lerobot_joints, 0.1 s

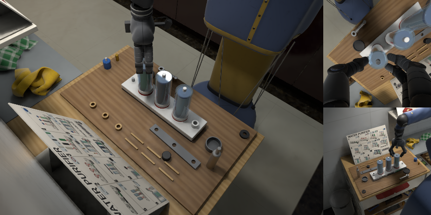R joints 126 38 -113 124 -73 22 133, 620 -156 189, 0 1 -100, 75 66 1, 45, tips 0 -34 176, 15 35 178, -15 33 178. Torso joints 574. Camera 1069 231 760, -48 -32 -82, -60 80 4
{"j1.pos": 125.6, "j2.pos": 37.6, "j3.pos": -113.4, "j4.pos": 124.5, "j5.pos": -73.3, "j6.pos": 22.2, "j7.pos": 133.2, "grip.pos": 30, "thumb_x.pos": 0.0, "thumb_y.pos": -33.8, "thumb_z.pos": 176.3, "index_x.pos": 15.2, "index_y.pos": 35.3, "index_z.pos": 178.1, "middle_x.pos": -15.2, "middle_y.pos": 32.7, "middle_z.pos": 177.6, "t1.pos": 574.1}

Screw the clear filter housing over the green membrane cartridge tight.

{"j1.pos": 124.7, "j2.pos": 38.0, "j3.pos": -112.0, "j4.pos": 124.8, "j5.pos": -74.3, "j6.pos": 21.6, "j7.pos": 156.9, "grip.pos": 21, "thumb_x.pos": 0.0, "thumb_y.pos": -31.4, "thumb_z.pos": 175.8, "index_x.pos": 15.2, "index_y.pos": 33.3, "index_z.pos": 177.6, "middle_x.pos": -15.2, "middle_y.pos": 30.7, "middle_z.pos": 177.1, "t1.pos": 574.3}
